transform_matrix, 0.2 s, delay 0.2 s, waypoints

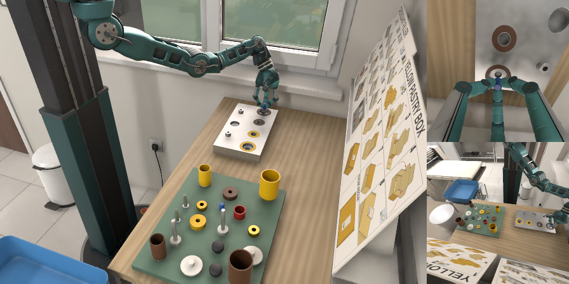R 459 445 85, 0 0 -100, -96 28 0, 10, tips 0 -14 152, 12 7 152, -12 7 152. Base. Camera 793 -720 810, -35 71 -61, 90 44 -1
matrix: -0.284 -0.959 -0.001 0.459 -0.959 0.284 0.001 0.445 0.000 0.002 -1.000 0.085; gripper: 0.010; thumb: 0.000 -0.014 0.152; index: 0.012 0.007 0.152; middle: -0.012 0.007 0.152
base: 0.000 0.000 0.000

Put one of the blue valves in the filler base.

matrix: -0.291 -0.957 -0.005 0.459 -0.957 0.291 -0.001 0.445 0.003 0.004 -1.000 0.075; gripper: 0.000; thumb: 0.000 -0.001 0.145; index: -0.002 -0.003 0.143; middle: 0.003 -0.003 0.143
